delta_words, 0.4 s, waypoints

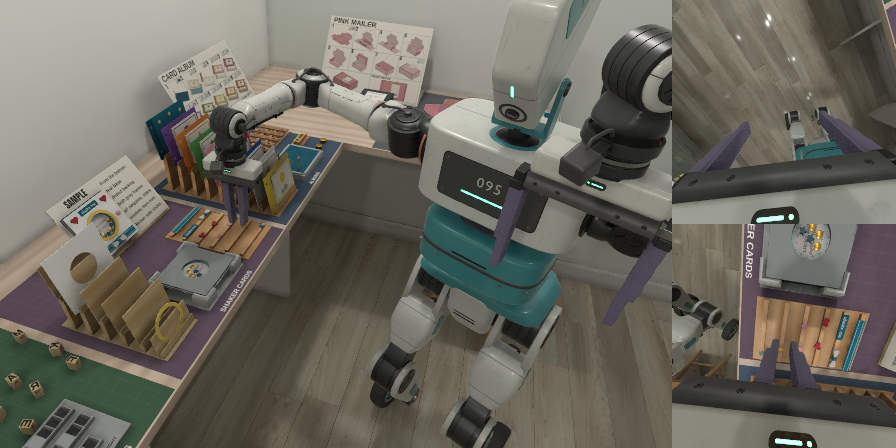R -213 701 896, -1 100 0, -95 -1 31, 20. L 278 385 388, 0 100 0, -76 0 65, 128. Base. Camera 1603, 3 62 78, 100 -4 0

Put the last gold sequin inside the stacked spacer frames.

R right 9 down 15 away 16 tipaway 0 L right 0 tipaway 0 B500500500
